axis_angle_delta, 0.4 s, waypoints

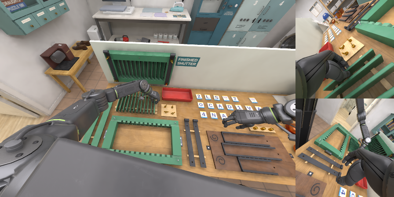R 369 -337 232, 0 0 -100, 4 100 0, 40, tips 13 13 104, 20 66 105, 5 66 105, -8 34 56, -18 33 50. L 546 55 40, 0 -1 -100, -13 99 -1, 3, tips 12 -32 104, 20 -47 105, 5 -47 105, -8 -34 52, -17 -33 48. Base. Camera 124 14 689, 56 13 -82, 22 -98 0

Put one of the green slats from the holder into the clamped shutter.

right gripper: 4.0; thumb: 0.0 0.0 0.0; index: 0.0 0.0 0.0; middle: 0.0 0.0 0.0; ring: 0.0 0.0 0.0; little: 0.0 0.0 0.0
left position: -1.7 0.9 5.6; rotation: 0.99 0.16 0.04 1.6; gripper: 0.1; thumb: 0.1 -1.2 -0.4; index: -0.1 0.6 -0.2; middle: 0.0 0.7 -0.3; ring: 0.0 0.0 -0.3; little: 0.0 -0.1 -0.3
base: 0.0 0.0 0.0
